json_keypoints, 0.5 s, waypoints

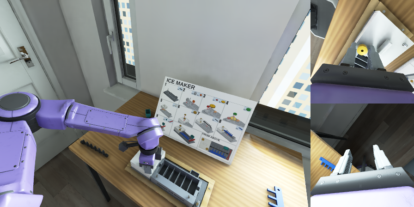R 308 -549 232, 23 -29 -93, -78 -62 0, 56. L 406 154 78, -1 1 -100, 98 19 0, 32. Base. Camera 131 29 640, 73 27 -63, 34 -94 0
{"right": {"points": [280.4, -513.6, 343.2, 338.0, -525.5, 231.9, 278.5, -572.6, 232.0]}, "left": {"points": [407.1, 153.5, 197.8, 431.9, 159.3, 77.7, 381.0, 149.6, 78.0]}, "base": [0.0, 0.0, 0.000]}

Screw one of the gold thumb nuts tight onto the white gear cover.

{"right": {"points": [280.4, -513.6, 343.3, 338.0, -525.4, 232.0, 278.5, -572.6, 232.1]}, "left": {"points": [407.2, 153.3, 197.8, 416.3, 156.0, 77.7, 396.6, 152.7, 77.8]}}
